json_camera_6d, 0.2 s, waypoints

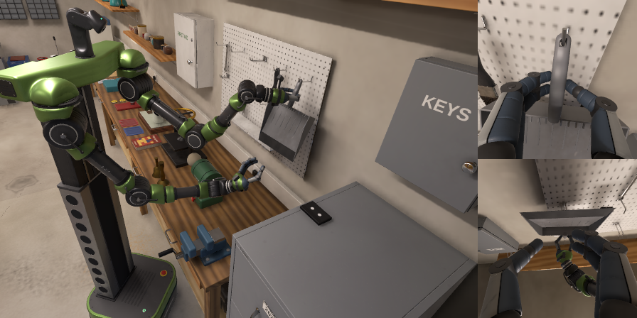R 88 27 1294, 73 -68 7, -53 -50 68, 44, tips 0 -31 146, 12 30 147, -12 30 147. L 245 -284 1234, 74 -19 64, 65 45 -61, 15, tips 0 18 144, 12 -15 146, -12 -15 146. Camera 1151, 6 -83 -55
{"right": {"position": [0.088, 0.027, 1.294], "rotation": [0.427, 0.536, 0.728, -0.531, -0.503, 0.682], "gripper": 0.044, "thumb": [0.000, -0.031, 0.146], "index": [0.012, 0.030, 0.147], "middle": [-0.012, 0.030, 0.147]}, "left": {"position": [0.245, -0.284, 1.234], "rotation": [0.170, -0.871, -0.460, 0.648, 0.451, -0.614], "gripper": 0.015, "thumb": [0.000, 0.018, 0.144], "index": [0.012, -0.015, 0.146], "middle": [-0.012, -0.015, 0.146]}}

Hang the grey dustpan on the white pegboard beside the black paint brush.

{"right": {"position": [0.086, 0.028, 1.293], "rotation": [0.437, 0.537, 0.722, -0.526, -0.498, 0.689], "gripper": 0.045, "thumb": [0.000, -0.032, 0.146], "index": [0.012, 0.030, 0.147], "middle": [-0.012, 0.030, 0.147]}, "left": {"position": [0.245, -0.283, 1.235], "rotation": [0.171, -0.871, -0.460, 0.648, 0.451, -0.614], "gripper": 0.001, "thumb": [0.000, 0.004, 0.139], "index": [0.012, -0.002, 0.142], "middle": [-0.012, -0.003, 0.142]}}
